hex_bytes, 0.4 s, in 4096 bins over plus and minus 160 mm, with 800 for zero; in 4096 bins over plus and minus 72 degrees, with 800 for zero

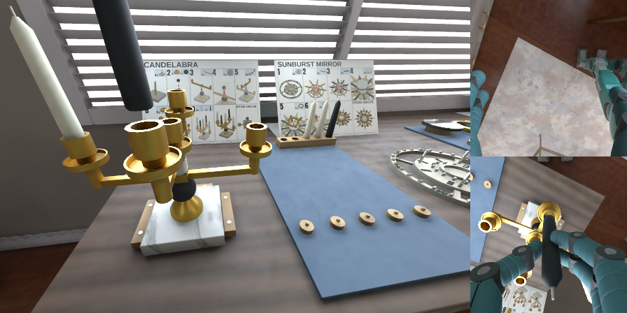R -79 -67 148, -1 100 1, -82 0 -57, 7, tips 0 -13 146, 12 10 146, -12 11 147. L -452 -119 -257, 0 100 0, 83 0 56, 126, tips 0 75 145, 12 -74 147, -12 -74 147. Base. Head -34 30. Camera 277, 0 50 87, 100 0 0

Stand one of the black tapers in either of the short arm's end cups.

80B80489C8037FA7FEFFF800800800800800800800800800800800800800800800000800800800800800800800800800800800800800800
